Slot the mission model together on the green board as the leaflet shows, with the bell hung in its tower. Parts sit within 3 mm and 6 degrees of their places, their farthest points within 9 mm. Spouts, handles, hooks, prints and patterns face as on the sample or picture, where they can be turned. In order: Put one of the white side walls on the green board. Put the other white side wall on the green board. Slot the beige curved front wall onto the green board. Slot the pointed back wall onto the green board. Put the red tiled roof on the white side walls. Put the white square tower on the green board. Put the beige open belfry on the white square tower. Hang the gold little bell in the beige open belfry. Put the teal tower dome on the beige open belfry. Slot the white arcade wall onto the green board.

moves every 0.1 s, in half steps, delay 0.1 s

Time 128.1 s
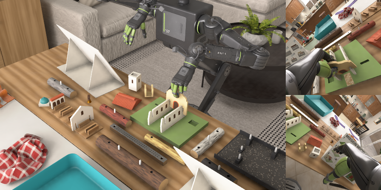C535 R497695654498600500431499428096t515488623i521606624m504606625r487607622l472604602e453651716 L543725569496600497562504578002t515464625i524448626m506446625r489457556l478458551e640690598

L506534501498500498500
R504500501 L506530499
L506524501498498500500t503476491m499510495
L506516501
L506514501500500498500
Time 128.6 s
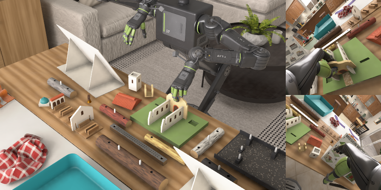C535 R497695655498600500431499428096t515488623i521606624m504606625r487607622l472604602e453651716 L543730569496600495562506578002t515464625i524448626m506446625r489457556l478458551e641691599

hold
hold
L506510499t502482493i497510496m499508496
L506506499t501494498i499503499m500503499
L506502501t500501500i500499500m500499500
L506498501t500503500i500497500m500497500
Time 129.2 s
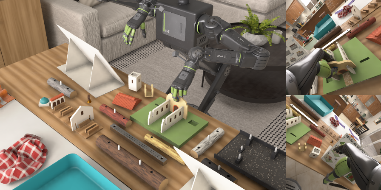C535 R497695654498600500431499428096t515488623i521606624m504606625r487607622l472604602e453651716 L544730569497600496563505578004t515465625i524447626m506446625r489457556l478458551e641691599

L504482501t500505500i500495500m500495500
L502460502t500516499i500480499m500483499r500500503l501502504
L501442504t500511500i500483499m500485500r500501503l500501503e459498477
L501432504t500506500i499489499m500491500r500502507l501502505
L501426504i499498500r500501503l500500503
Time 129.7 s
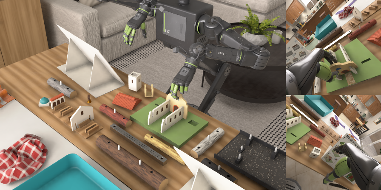C535 R497695654498600500431499428096t515488623i521606624m504606625r487607622l472604602e453651716 L544720569497600496562505578034t515479624i524429625m506429625r490458559l478460554e640688598

L501430504t500499500r500500502l500500503
L501444504r500500502l500500502
L501460504
L500480502r500500502l501500501
L502494502r500500502l501500501
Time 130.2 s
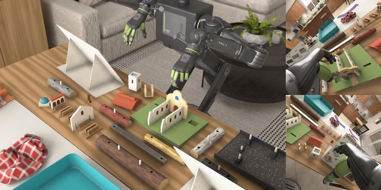C535 R497695654498600500431499428096t515488623i521606624m504606625r487607622l472604602e453651716 L544706569498600496562505578034t515478624i524429625m506429625r490459563l478460558e636686596

hold
Lr500500502
Ll500501501 B500500499
L501500504 B502504492
B507510480
B512518465
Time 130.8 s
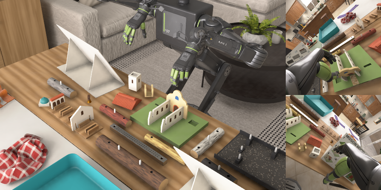C535 R496695655498600500430499429096t515488623i521606624m504606625r487607622l472604602e454651717 L542705569498600496564505577034t515478624i524429625m506429625r490459566l478461560e633686592

B516524452
B520529441
B523532434
B525534429
B525535427
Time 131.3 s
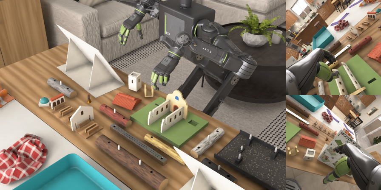C535 R489695652498600501417499445096t515488623i521606624m504606625r487607622l472604602e461651724 L516706559497600497578505562034t515478624i524429625m506429625r490459566l478461560e608686561

B524534429
B523532434
B520528441
B516523452
B512517465
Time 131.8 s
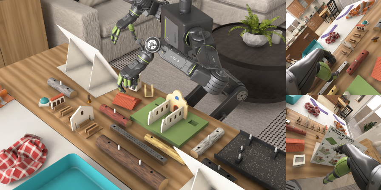C535 R479695653498600501406499467096t515488623i521606624m504606625r487607622l472604602e469651729 L482706555496600498591505541034t515478624i524429625m506429625r490459566l478461560e574686536

B507510479
hold
hold
hold
hold
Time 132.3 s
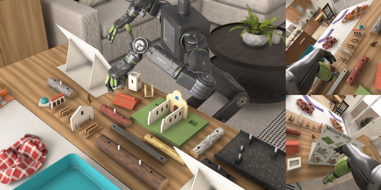C535 R477695654498600501404499472096t515488623i521606624m504606625r487607622l472604602e471651730 L476705556496600497593505536034t515478624i524429625m506429625r490459566l478461560e569686533

hold
hold
hold
hold
R503502506500500500500 L495504505500508500500
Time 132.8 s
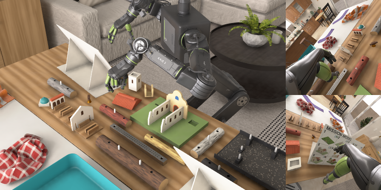C535 R477695653499600501404499472096t515488623i521606624m504606625r487607622l472604602e470651729 L475706556496600498593505536034t515478624i524429625m506429625r490459566l478461560e569686533

L484508502500516500500
L472510500498524498500
L462510499498530498500
L458512500500534498500
L458512500500536498500
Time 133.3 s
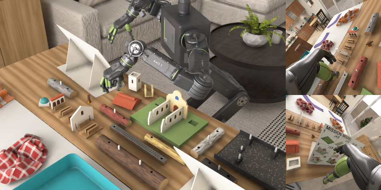C535 R477695654498600502404499472096t515488623i521606624m504606625r487607622l472604602e470651730 L468708555497600497599503517034t515478624i524429625m506429625r490459566l478461560e563688534

L458512500500536500500
L456512500500536500500
L456512500500536500500
L458512502500536500500
L458510502500536500500
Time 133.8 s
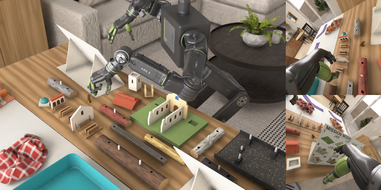C535 R477695654498600502404499472096t515488623i521606624m504606625r487607622l472604602e470651730 L455712555499600499598501483034t515478624i524429625m506429625r490459566l478461560e552691536

L456510500500536500500
L456512500500536498500
L458514502500536498500
L460516502500536500500
L462516505498536500500
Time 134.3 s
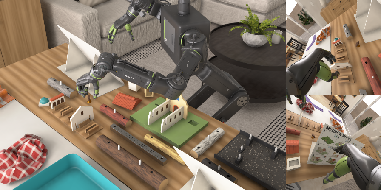C535 R477695654498600502404499472096t515488623i521606624m504606625r487607622l472604602e470651730 L443715554501600500587499450034t515478624i524429625m506429625r490459566l478461560e536692543

L467516513498534502500
L472516518498530502500
L484518516498522502500
L493516521497516505500
L499506524497512505500
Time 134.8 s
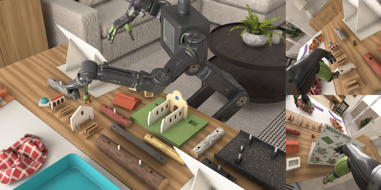C535 R477695654498600502404499472096t515488623i521606624m504606625r487607622l472604602e470651730 L434721554502600500573499431034t515478624i524429625m506429625r490459566l478461560e525691550

hold
hold
hold
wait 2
L504486532
hold
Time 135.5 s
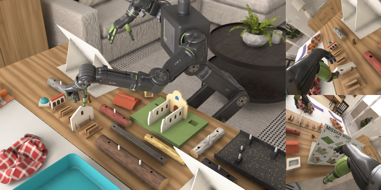C535 R477695654498600502404499472096t515488623i521606624m504606625r487607622l472604602e470651730 L434722554502600500572499431034t515478624i524429625m506429625r490459566l478461560e524691551

hold
hold
L504502528497508506500t500495500i500504500m500504500
L502516528
L504528528497508506500t500495500i500505500m500505500
L504530528t500495500i500505500m500505500
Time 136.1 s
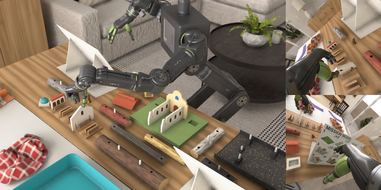C535 R477695654498600502404499472096t515488623i521606624m504606625r487607622l472604602e470651730 L433726554501600500572499431026t515474624i524432625m506432625r490459566l478461560e525694551

L506532525t500496500i500505500m500504500
L504528526t500496500i500505500m500505500
L504522528t500496500i500505500m500505500
L504512528t500495500i500505500m500505500e458494534
L504500526t500495500i500505500m500505500
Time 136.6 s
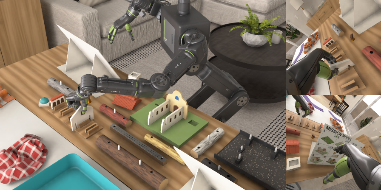C535 R477695654498600502404499472096t515488623i521606624m504606625r487607622l472604602e470651730 L433736554501600500572499430012t515467625i524440625m506440625r490459566l478461560e526698551

Lt500495500i500505500m500505500
L504488528t500495500i500505500m500505500
Lt500498499i500501499m500501499
Lt500493497i499502498m500502498r500500499l501499499
L504486530t501488495i499504498m500504497r500500497l501500497
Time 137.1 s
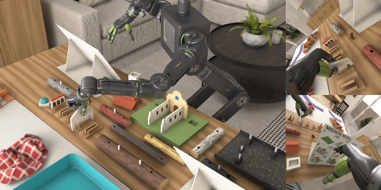C535 R477695654498600502404499472096t515488623i521606624m504606625r487607622l472604602e470651730 L433737554500600499572499431005t515465625i524444625m506444625r490459566l478461560e526698551

L504470530t501486495i499506498m500506497l501499497
L504452528r500500497
L504438528i498507498r500500497l501499498
L504434530l500500498
L503432538497504505500r500500497l500500498
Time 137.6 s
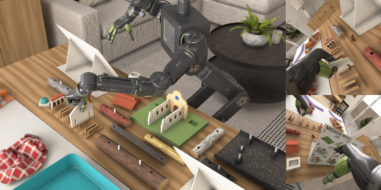C535 R477695654498600502404499472096t515488623i521606624m504606625r487607622l472604602e470651730 L433729554500600500572499431003t515463624i524444625m507444625r490459562l479460556e525694550

L501434548497496505500
L495442567499484504500t501488496r500499497l500499498
L492452586498474502500
L491462592500468502500
L488466590500466502500r500499498l500499498e462484531
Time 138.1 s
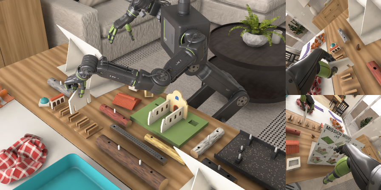C535 R477695654498600502404499472096t515488623i521606624m504606625r487607622l472604602e470651730 L431716566500600499583499444003t515463624i523444625m507444625r490459558l478459553e525691550

L488470590500464502500
L488472588502464500500
L490474586502464500500
L491474584502466500500
L492478574500470500500
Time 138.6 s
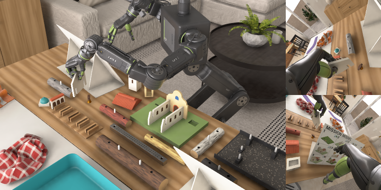C535 R477695654498600502404499472096t515488623i521606624m504606625r487607622l472604602e470651730 L427709589500600499597500474003t515463624i523444625m507444625r490458556l478458551e518686555

L492482562500476500500
L496486545500482500500
L500490532500488500500
L502496518502494502500
hold
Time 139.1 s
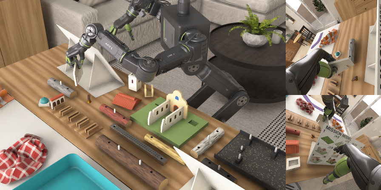C535 R477695654498600502404499472096t515488623i521606624m504606625r487607622l472604602e470651730 L425704602500600498600500492003t515463624i523444625m507444625r490458556l478458551e513683561

L506502501500500500500
hold
B499500501
B496504508
L504498501 B488511520
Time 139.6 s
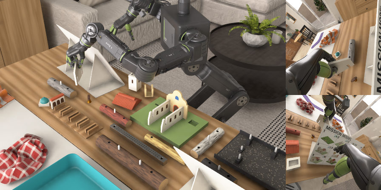C535 R477695654498600501404499472096t515488623i521606624m504606625r487607622l472604602e471651728 L425705602500600498600500493003t515463624i523444625m507444625r490458556l478458551e515683560

B479519535
B471526548
B464531559
B459535567
B456537571
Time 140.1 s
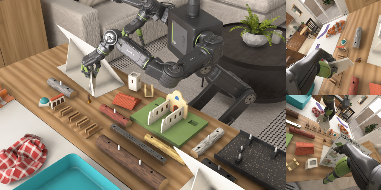C535 R498695632498600501410499456096t515488623i521606624m504606625r487607622l472604602e481651701 L456705571500600498600500509003t515463624i523444625m507444625r490458556l478458551e556683544

B455537573
B456536571
B459534567
B465530558
B471525548
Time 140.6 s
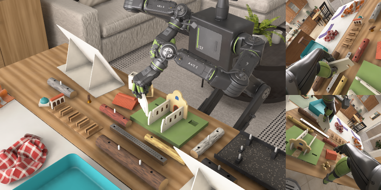C535 R539695605498600501425499434096t515488623i521606624m504606625r487607622l472604602e503651668 L514704535500600499594501535003t515463624i523444625m507444625r490458556l478458551e615683535

B479518535
B487511522
Lt502488496r500499499
hold
hold
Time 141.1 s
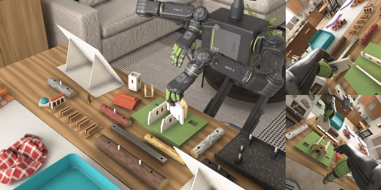C535 R554695598498600501431499428096t515488623i521606624m504606625r487607622l472604602e510652661 L536704527500600499590501543003t515463624i523444625m507444625r490457556l478458551e631683536

hold
hold
hold
hold
hold
